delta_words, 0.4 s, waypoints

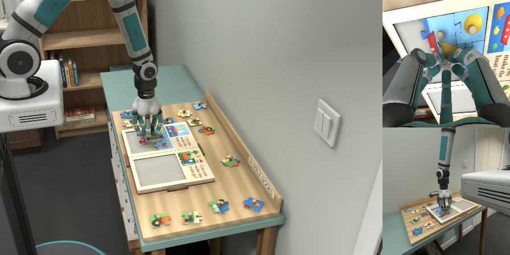R -148 840 1327, 0 100 0, 68 0 -73, 22, tips 0 -18 146, 18 -6 147, 11 16 147, -11 15 147, -18 -6 147. Base. Camera 911, 1 53 85, 100 -1 0

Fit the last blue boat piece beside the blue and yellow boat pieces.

R right 20 up 17 away 32 cw 1 close 10t500503499i495502498m497495498r503496498l505502498 B500500500
